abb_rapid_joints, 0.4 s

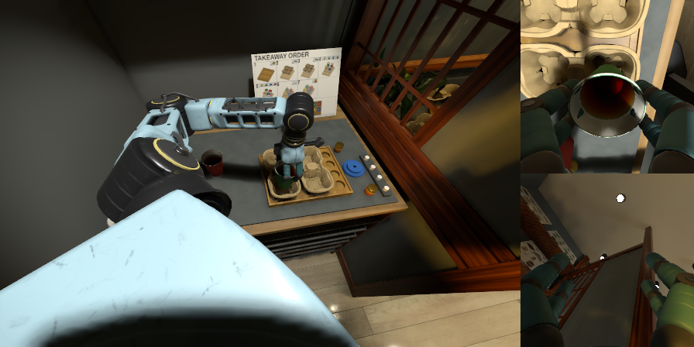R joints 7 -9 17 131 140 -52 -46, 370 -227 1410, 10 33 94, 4 -94 33, 85, tips 18 -50 131, 19 50 131, -19 50 131, -19 -50 131. L joints 35 67 -41 125 72 -98 109, 384 275 995, 0 0 -100, -49 -87 0, 57, tips 19 37 131, 19 -37 131, -19 -37 131, -19 37 131. Torso joints 789. Base. Head 51 55. Camera 98 57 1478, 36 44 -82, 78 -63 0
T_ROB_R: MoveAbsJ [7.2,-8.9,16.9,130.9,140.0,-52.3,-45.6], vmax, fine, tool0;
T_ROB_R: g_MoveTo 84.7;
T_ROB_R: Set_thumb [18.5,-50.4,130.9];
T_ROB_R: Set_index [18.6,50.4,131.2];
T_ROB_R: Set_middle [-18.6,50.4,131.2];
T_ROB_R: Set_ring [-18.6,-50.5,131.4];
T_ROB_L: MoveAbsJ [34.9,66.5,-41.2,124.5,71.8,-97.7,108.7], vmax, fine, tool0;
T_ROB_L: g_MoveTo 57.4;
T_ROB_L: Set_thumb [18.6,36.8,130.6];
T_ROB_L: Set_index [18.6,-36.9,131.0];
T_ROB_L: Set_middle [-18.6,-37.2,131.1];
T_ROB_L: Set_ring [-18.6,36.9,130.8];
Set_torso [788.9];
Set_base [0.0,0.0,0.0];
Set_head [51.1,55.1];

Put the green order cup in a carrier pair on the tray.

T_ROB_R: g_MoveTo 84.9;
T_ROB_R: Set_index [18.6,50.7,131.1];
T_ROB_R: Set_middle [-18.6,50.2,131.2];
T_ROB_R: Set_ring [-18.6,-50.2,131.4];
T_ROB_L: MoveAbsJ [31.0,65.5,-44.1,122.3,66.7,-92.7,108.0], vmax, fine, tool0;
T_ROB_L: g_MoveTo 42.6;
T_ROB_L: Set_thumb [18.8,26.3,129.1];
T_ROB_L: Set_index [18.6,-19.3,128.2];
T_ROB_L: Set_middle [-18.6,-20.5,128.5];
T_ROB_L: Set_ring [-18.6,20.4,128.3];
Set_base [0.0,0.1,0.0];
